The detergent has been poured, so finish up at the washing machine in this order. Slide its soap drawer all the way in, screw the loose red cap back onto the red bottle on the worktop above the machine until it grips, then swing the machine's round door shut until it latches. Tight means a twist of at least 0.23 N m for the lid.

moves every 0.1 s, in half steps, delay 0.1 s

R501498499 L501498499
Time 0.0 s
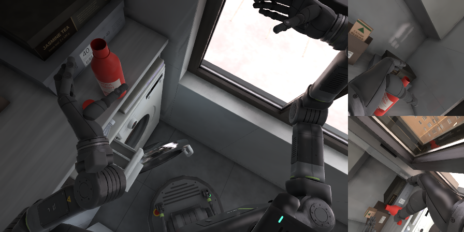C568 R564580350401509487488511599096t515488623i521606624m504606625r487607622l472604602e633648316 L469595310533506594592521466096t515512623i521394624m504394625r487393622l472396602e425649228

hold
Li501500500r500511501l500502501
R501498496 Li502500500m501500500r500542494l502524507
Lm502500500r502564467l506554496
Lr503552448l507562468
Li501500500r502525456l504539454
Ll502512462
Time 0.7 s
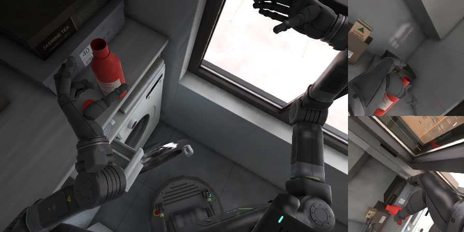C568 R564580349401509487488511599096t515488623i521606624m504606625r487607622l472604602e633648316 L469595310533506594592520466096t515512623i523394624m506394625r489457592l477449599e425649228

Lr500500495
Li500502501r500499495l501499494
R497504494501498499500 L504496499500498503500t500494501i500509501m500506500
R491512486506496497500 L511492500499496504500t500489501i500514501m500512500l500500499
R478532473510494493500 L520486505497494509500t500489501i500512500m500512500
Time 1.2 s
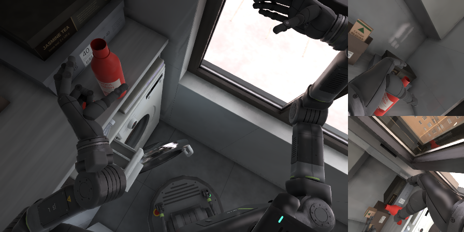C568 R563580349401510486487511599096t515488623i521606624m504606625r487607622l472604602e633648316 L469595310533506594592521467096t515511623i524398625m506395625r490460567l479461560e425649228

R465552461517490488500 L530480512495488514500t500488500i500504500m500512500
R453572451522486483500 L538476518492482523500t500494500i500504500m500505500
R444586443525482480500 L548472522492478528500t500495500m500505500
R441594437525480480500 L548476525493476533500t500492501i500506500m500503500r500500499l500500499
R441594434527480481500 L544480526496476535500t500499500i500501500m500502500l501500500
